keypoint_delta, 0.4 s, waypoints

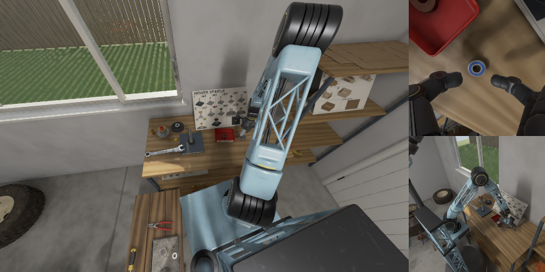R 302 809 624, 0 100 0, 66 0 75, 47, tips 0 -36 158, 30 125 157, 0 34 160, -30 125 157. Camera 854, 0 80 60, 100 0 0

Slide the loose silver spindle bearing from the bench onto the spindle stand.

R500531500497501497503500503t500500500i500500500m500500500r500501500
